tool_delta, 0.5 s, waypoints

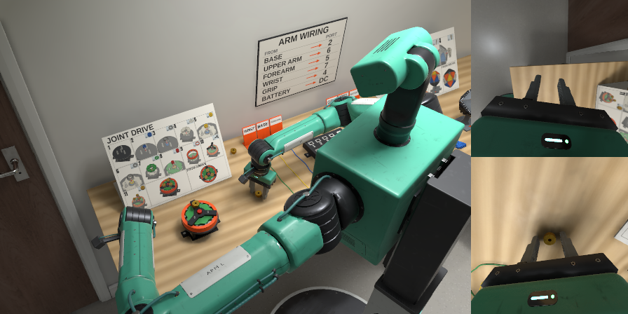R 93 1176 1044, 0 100 1, -84 0 54, 44. L -318 1051 678, -33 94 8, -28 -18 94, 36. Base. Camera 1996, 0 69 72, 100 -1 0

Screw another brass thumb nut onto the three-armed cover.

R500500500500501500457 L500500500 B500500500
